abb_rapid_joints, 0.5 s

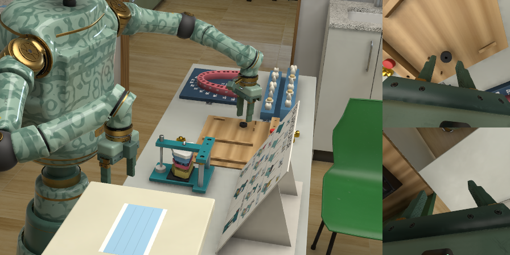R joints 52 61 -43 125 128 -136 -68, 383 -299 150, 1 0 -100, 13 99 0, 90. L joints 66 64 -71 88 108 -98 -73, 473 428 50, 0 0 -100, -81 58 0, 44. Torso joints 362. Base. Camera 1062 -1510 974, -34 83 -44, 92 40 4
T_ROB_R: MoveAbsJ [52.2,61.0,-42.9,125.0,128.2,-135.9,-68.1], vmax, fine, tool0;
T_ROB_R: g_MoveTo 90.2;
T_ROB_L: MoveAbsJ [65.5,64.2,-70.7,87.8,107.5,-97.7,-73.4], vmax, fine, tool0;
T_ROB_L: g_MoveTo 43.7;
Set_torso [361.7];
Set_base [0.0,0.0,0.0];

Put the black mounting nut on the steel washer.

T_ROB_L: MoveAbsJ [65.4,64.0,-70.7,87.7,107.1,-97.3,-72.9], vmax, fine, tool0;
Set_base [0.0,-0.1,0.0];
